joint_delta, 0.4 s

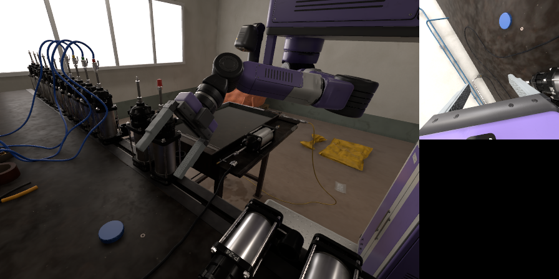R joints -134 90 82 97 -46 -67 45, 319 743 301, -1 80 -59, -26 -57 -77, 102. Torso joints 326. Camera 32 948 527, 56 -70 -45, -77 -64 4

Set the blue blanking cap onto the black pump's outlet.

R605402497473763398197500
